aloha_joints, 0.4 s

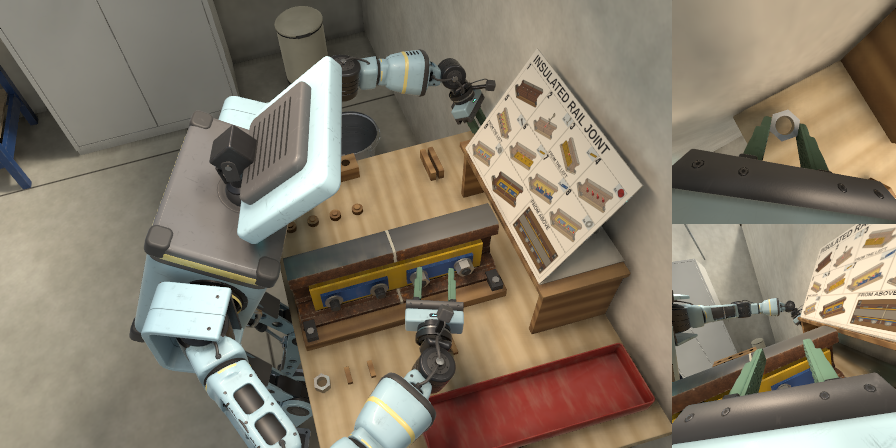R joints 111 52 -96 107 6 35 -105, 489 -51 263, 0 100 0, 100 0 0, 53. L joints 98 64 -82 54 -72 54 -39, 616 587 49, 46 -18 -87, -36 -93 1, 35. Torso joints 408. Base. Camera 485 -705 1316, -16 59 -79, 99 12 -12
[1.715, 1.124, -1.423, 0.945, -1.265, 0.951, -0.685, 0.32, 1.929, 0.900, -1.668, 1.864, 0.110, 0.613, -1.839, 0.48, 0.408, 0.000, 0.000, 0.000]

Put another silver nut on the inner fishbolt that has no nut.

[1.716, 1.128, -1.423, 0.952, -1.267, 0.949, -0.680, 0.19, 1.929, 0.903, -1.668, 1.865, 0.110, 0.614, -1.839, 0.48, 0.408, -0.063, -0.033, 0.099]
